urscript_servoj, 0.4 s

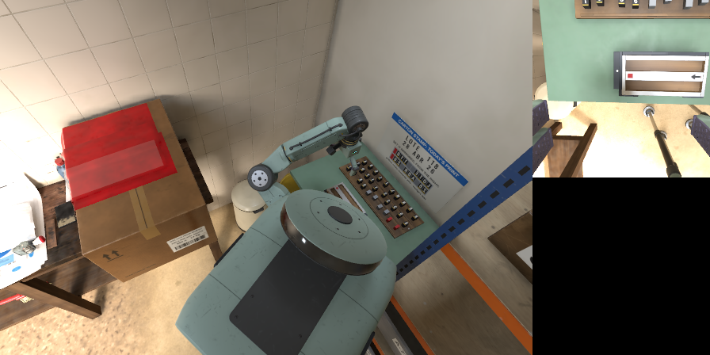R joints -85 112 48 107 -124 -114 -14, 556 142 295, 11 1 -99, -43 -90 -5, 120. Torso joints 598. Base. Camera -184 -56 1209, 45 35 -82, 62 -79 0
servoj([-1.4778, 1.9612, 0.8343, 1.8654, -2.1583, -1.9966, -0.2395])
rq_move(0)
set_torso([0.598])
set_base([0.000, 0.000, 0.0000])

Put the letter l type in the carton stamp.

servoj([-1.4347, 1.9777, 0.7259, 1.9610, -2.3217, -2.0035, -0.4617])
set_torso([0.597])
